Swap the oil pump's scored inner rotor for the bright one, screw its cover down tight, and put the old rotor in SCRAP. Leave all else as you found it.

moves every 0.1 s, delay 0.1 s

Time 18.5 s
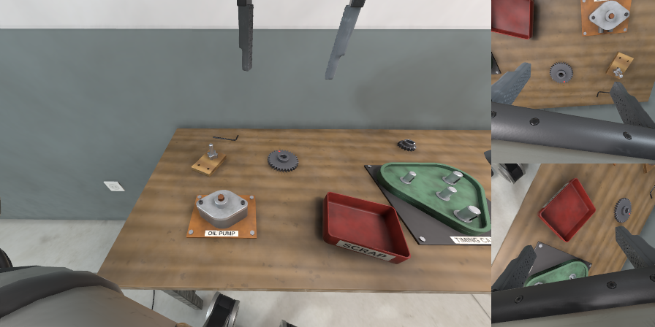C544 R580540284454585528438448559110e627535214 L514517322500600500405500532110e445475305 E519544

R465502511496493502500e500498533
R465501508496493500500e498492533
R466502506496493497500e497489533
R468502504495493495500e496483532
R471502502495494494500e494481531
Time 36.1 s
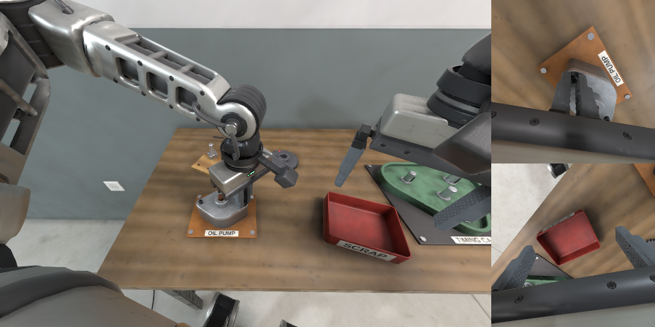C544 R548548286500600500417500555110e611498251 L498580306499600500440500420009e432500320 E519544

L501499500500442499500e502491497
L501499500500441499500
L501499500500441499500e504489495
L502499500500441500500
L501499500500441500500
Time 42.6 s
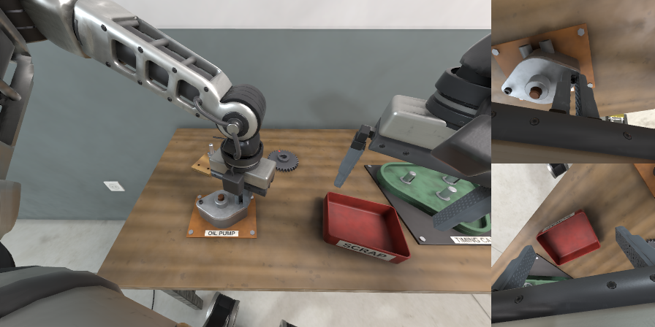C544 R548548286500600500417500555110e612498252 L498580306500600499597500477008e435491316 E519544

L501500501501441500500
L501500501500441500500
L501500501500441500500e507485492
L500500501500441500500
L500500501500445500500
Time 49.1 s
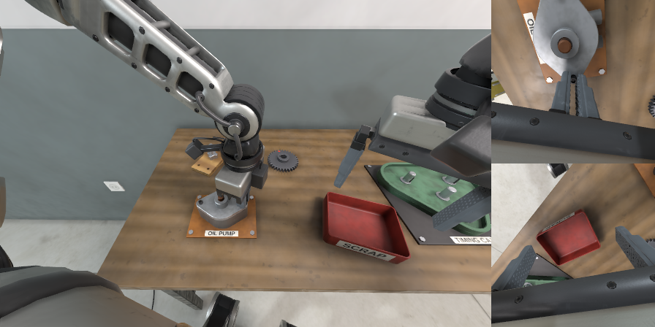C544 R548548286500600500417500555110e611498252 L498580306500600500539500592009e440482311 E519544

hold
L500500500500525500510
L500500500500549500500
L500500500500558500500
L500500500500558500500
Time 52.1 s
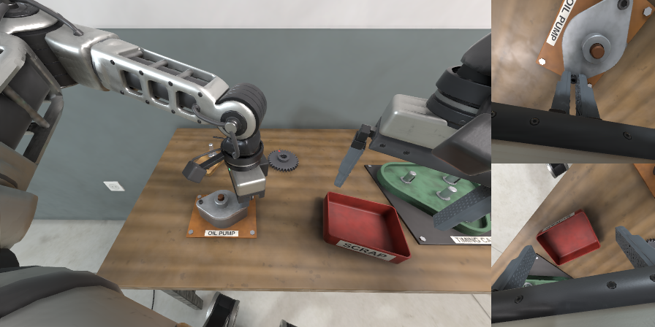C544 R548548286500600500417500555110e611498251 L498580307500600500454500589009e429508322 E519544

L500500500500441500500
L500500500500441500500
L500500499500441500500e501494499
L500500499500441500500
L501500499500441500500e503491498
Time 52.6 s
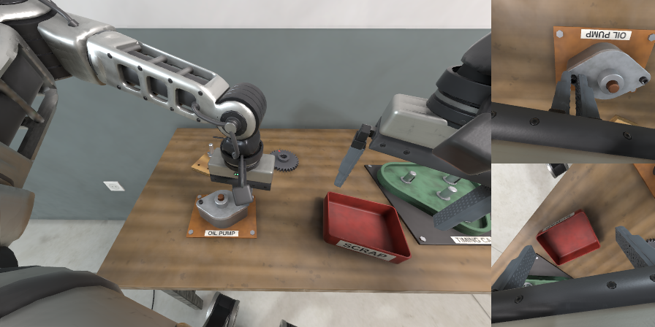C544 R548548286500600500417500555110e611498251 L498580307500600500400500498009e430505321 E519544

L501500499500441500500
L501500499500441500500
L501500499500441499500e502492497
L501500499500441499500
L501500500500442499500e503491497
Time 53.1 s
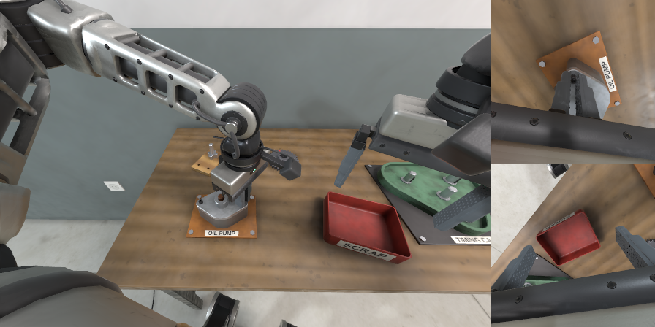C544 R548548286500600500417500555110e611498251 L498579307500600500457500410009e431500320 E519544

L501500500500442499500
L502500500500441499500
L502500500500441500500e503490497
L502500500500441500500
L501500500500441499500e504489495
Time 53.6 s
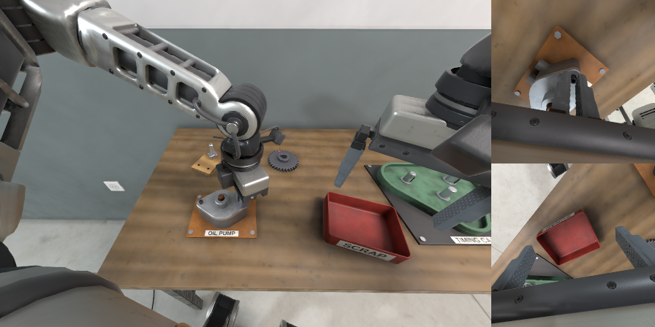C544 R548548286500600500417500555110e611498252 L498579306499600500561500421009e433496318 E519544

L501500501500441499500
L501500501500441500500
L501500501500441500500e506488494
L501500501501441500500
L501500501501441500500
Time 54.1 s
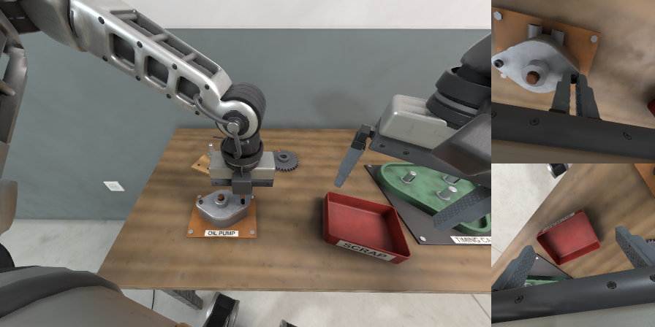C544 R548548286500600500417500555110e611498252 L498579306500600500598500520009e436489315 E519544

L500500501500442500500
L500500500500442500500e508485492
L500500500500445500500
L500499500500465500500
L500497500
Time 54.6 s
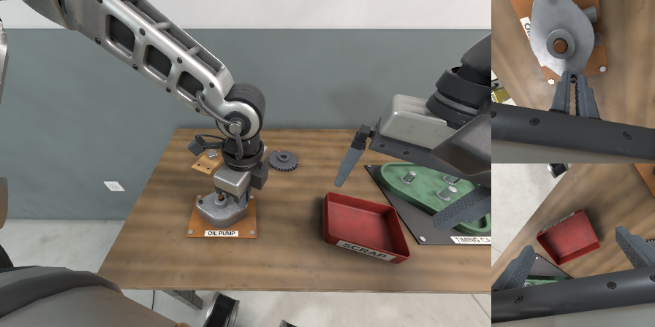C544 R548548286500600500417500555110e611498252 L498579306500600500540500591009e439483311 E519544

L500496500
L500497500
L500498500500500500500
hold
hold
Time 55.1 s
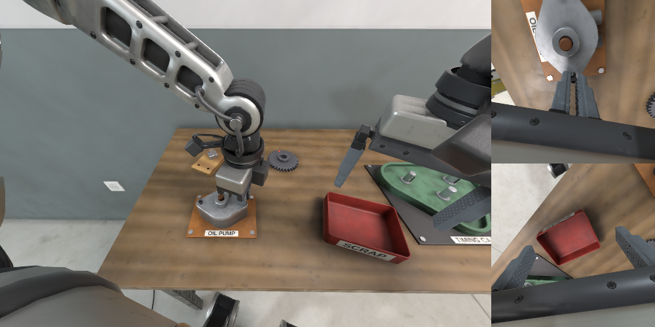C544 R548548286500600500417500555110e611498251 L498578306500600500539500592009e438483311 E519544

hold
L500493500
L499485500
L499479501
L496478505500503500500
L488484516500518500500
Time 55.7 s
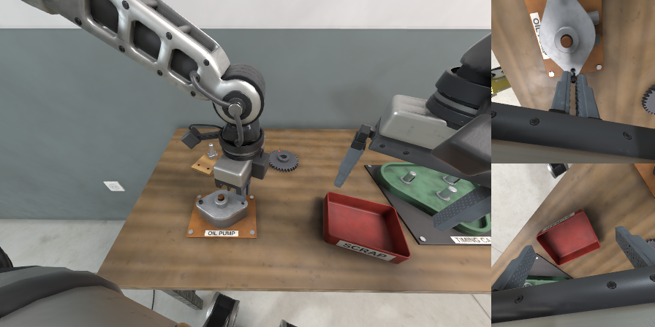C544 R548548286500600500417500555110e611498252 L498571307500600500540500592009e434481308 E519544

L480492528500534500500
L473498537500544500500e463529507
L470500541501549500500e459544510
L468500543501551500500e461555510
L467501544501551501500e468553506
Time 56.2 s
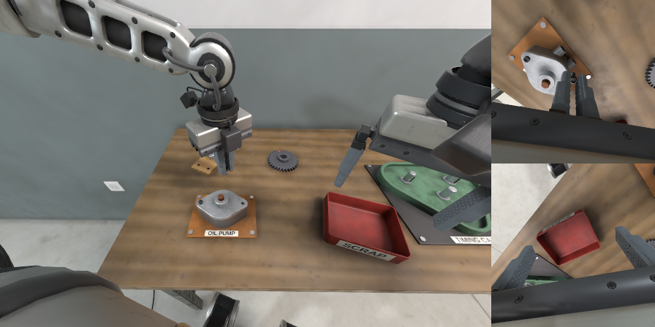C544 R548548286500600500417499555110e611498251 L485567324501600500590499543009e413500312 E519544

L469503542501550501500e478535500
L472504537501549501500
L481510525500546500500
L491517513500542500500
L498521505501538500500
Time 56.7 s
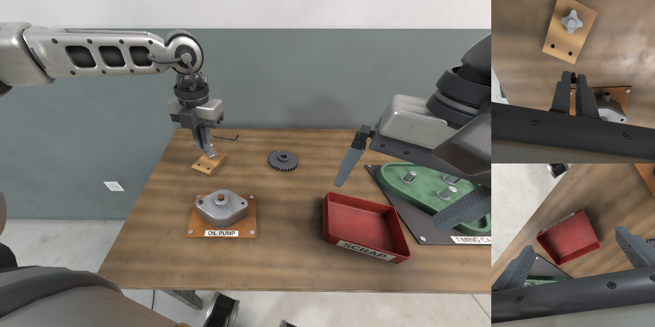C544 R548548286500600500417500555110e611498251 L471571343500600499590500456009e406513312 E519544

L500522501501534500500
L501523499500532500500
L501522500500531500500e501506502
L501518500500526500500
L500513500500520500500
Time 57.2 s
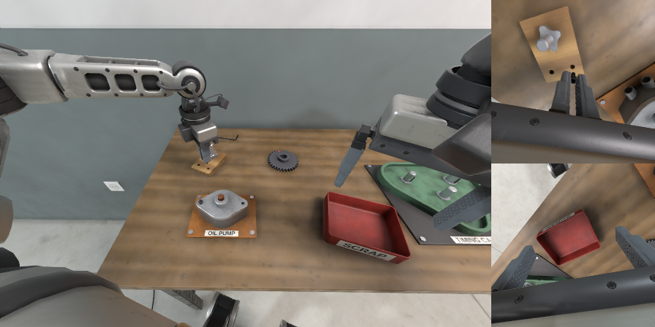C544 R548548286500600500417500555110e611498251 L471583343500600500548500412009e406517313 E519544

L500507500500511500500
hold
hold
L500502500
L499504501
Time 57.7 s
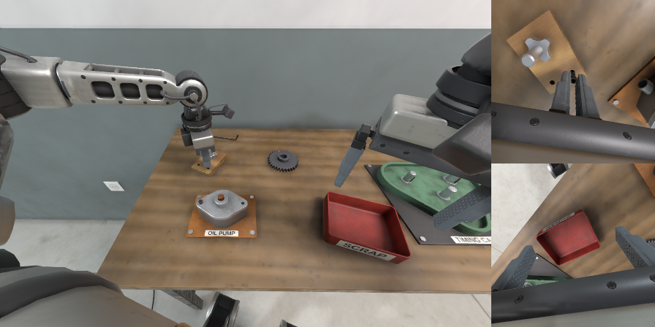C544 R548548286500600500417500555110e611498251 L471586343500600500535500406009e406518314 E519544

L499505501
L500506501
L500506500
L500505500
L500503500
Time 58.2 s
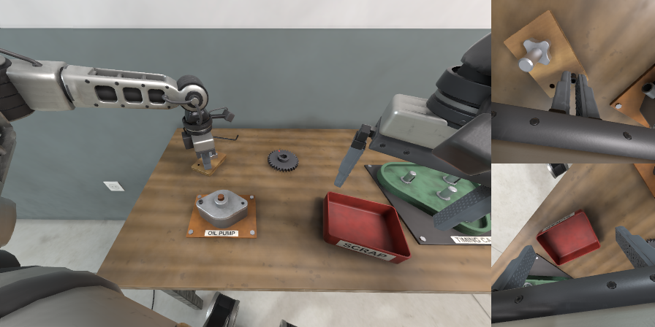C544 R548548286500600500417500555110e611498251 L470589344500600500535500406009e407519314 E519544

L500502500500500500510
hold
L500499500
L500492500
L500485500
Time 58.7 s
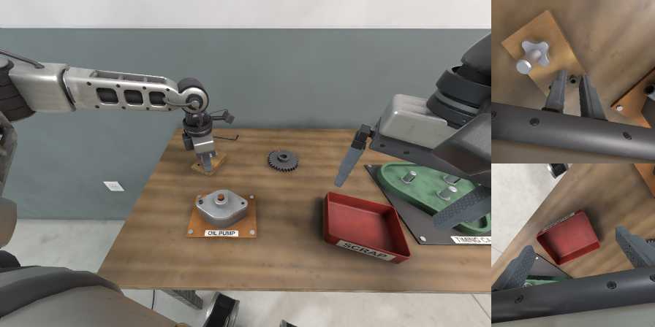C544 R548548286500600500417500555110e611498251 L470589344500600500535500406019e407519314 E519544

L500479500
L500476500500501500500
L500478497500506500500
L501481494500513500500
L501489489500527500500e498493497
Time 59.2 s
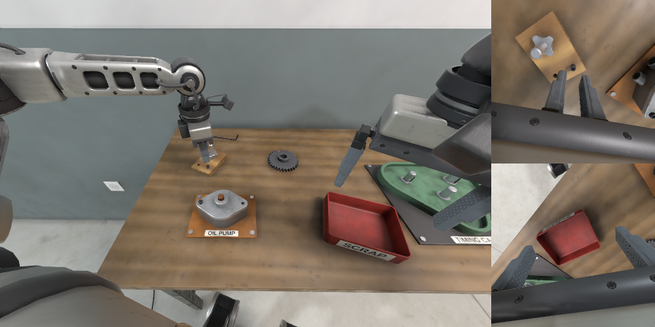C544 R548548286500600500417500555110e611498251 L470577343500600500529500404019e405515312 E519544

L502495485500541500500
L502499482500548500500
L501500481500550500500
L501500481500551500500
L502501481499551501500e496500498
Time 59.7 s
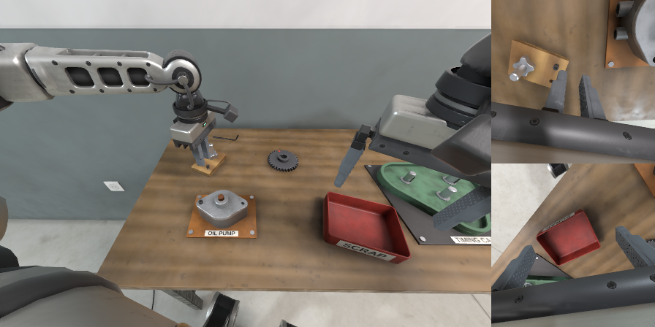C544 R548548286500600500417500555110e611498251 L471575334500600501451501413019e403516311 E519544

L502501481499551501500e499499499
L503500480500551500500e497500498
L502500480500551500500e497501498
L502500481500551500500e499501499
L502500481499550500500e498501499
